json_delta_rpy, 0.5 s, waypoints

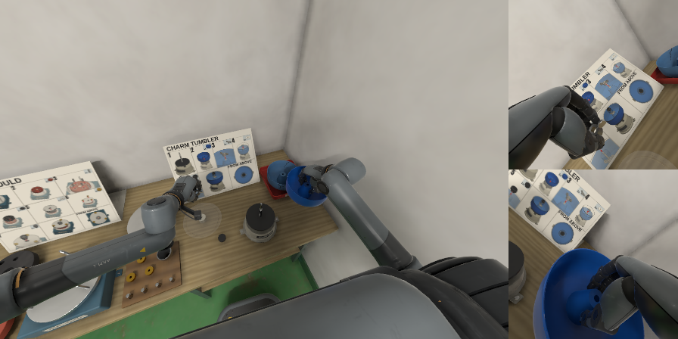R 469 -331 202, 0 -1 -100, 99 15 0, 33, tips 17 20 123, 26 69 124, 6 69 124, -13 42 57. L 535 106 222, 33 -8 -94, -90 28 -33, 15, tips 17 -30 124, 25 -62 125, 6 -60 125, -14 -43 57. Base. Head -14 49. Camera 126 -20 770, 64 -16 -75, -25 -97 0

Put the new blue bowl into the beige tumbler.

{"right": {"position": {"x": -1.0, "y": 62.5, "z": 79.1}, "rotation": {"roll": 0.1, "pitch": 0.3, "yaw": 10.2}, "grip": 0.19, "thumb": {"thumb_x": 1.8, "thumb_y": 19.1, "thumb_z": -3.8}, "index": {"index_x": -1.0, "index_y": -10.5, "index_z": -2.8}, "middle": {"middle_x": 0.0, "middle_y": -9.4, "middle_z": -3.2}, "ring": {"ring_x": 0.2, "ring_y": -0.8, "ring_z": 0.5}}, "left": {"position": {"x": -0.1, "y": 0.0, "z": 0.8}, "rotation": {"roll": 0.2, "pitch": 0.4, "yaw": 0.0}, "grip": 0.00, "thumb": {"thumb_x": 1.4, "thumb_y": -7.9, "thumb_z": -2.0}, "index": {"index_x": 0.0, "index_y": 4.5, "index_z": -1.1}, "middle": {"middle_x": 0.0, "middle_y": 4.8, "middle_z": -3.0}, "ring": {"ring_x": 0.1, "ring_y": 0.4, "ring_z": 0.0}}, "base": {"forward": -0.1, "left": 0.0, "turn_left": 0.0}}
